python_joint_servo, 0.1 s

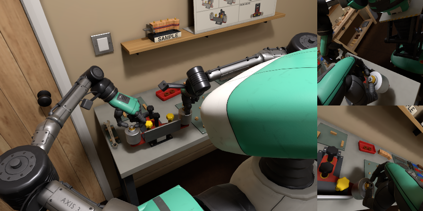R joints 124 37 -103 120 73 -94 107, 470 -88 132, 1 0 -100, 90 -44 1, 10, tips 17 29 107, 18 65 108, 7 43 73, -9 40 63, -21 39 57. L joints 111 43 -96 83 135 -89 -83, 483 133 132, 0 0 -100, 56 83 0, 10, tips 18 -29 106, 18 -65 107, 6 -43 73, -10 -40 65, -22 -39 58. Torso joints 220. Base. Camera -24 263 627, 71 -34 -62, -46 -88 -5
right.servo_j([2.170, 0.642, -1.790, 2.102, 1.279, -1.634, 1.876])
right.gripper.move(0.010)
right.move_thumb(0.017, 0.029, 0.107)
right.move_index(0.018, 0.065, 0.108)
right.move_middle(0.007, 0.043, 0.073)
right.move_ring(-0.009, 0.040, 0.063)
right.move_little(-0.021, 0.039, 0.057)
left.servo_j([1.936, 0.749, -1.669, 1.450, 2.360, -1.559, -1.457])
left.gripper.move(0.010)
left.move_thumb(0.018, -0.029, 0.106)
left.move_index(0.018, -0.065, 0.107)
left.move_middle(0.006, -0.043, 0.073)
left.move_ring(-0.010, -0.040, 0.065)
left.move_little(-0.022, -0.039, 0.058)
torso.move(0.220)
base.move(0.000, 0.000, 0.000)

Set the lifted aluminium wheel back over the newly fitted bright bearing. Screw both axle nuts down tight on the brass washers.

right.servo_j([2.160, 0.831, -1.779, 2.188, 1.235, -1.344, 1.391])
right.move_index(0.017, 0.065, 0.108)
right.move_middle(0.007, 0.043, 0.074)
right.move_ring(-0.010, 0.040, 0.064)
right.move_little(-0.021, 0.039, 0.058)
left.servo_j([2.019, 0.923, -1.740, 1.671, 2.298, -1.243, -1.026])
left.move_middle(0.006, -0.043, 0.074)
left.move_little(-0.021, -0.039, 0.059)
torso.move(0.218)
